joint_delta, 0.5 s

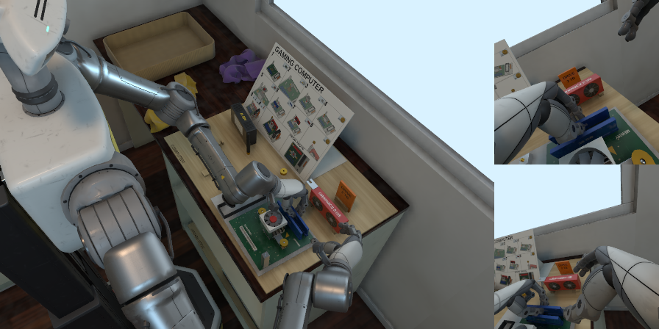R joints -1 66 -34 117 37 -15 79, 529 -305 185, 13 75 -64, 99 -17 0, 69, tips 12 8 134, 26 94 136, 7 94 135, -11 43 71. L joints 46 10 -86 87 3 -70 103, 546 -155 73, 4 -21 -98, -100 5 -6, 2, tips 17 -40 134, 26 -58 135, 7 -58 135, -11 -46 60. Torso joints 886. Base. Camera 81 -602 1133, 33 51 -79, 84 -53 0

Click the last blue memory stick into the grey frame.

Rt500500500i499501500m500501500r500500500 L500501501501501499499498t498482493i498508496m499510495r500500500 B500500500
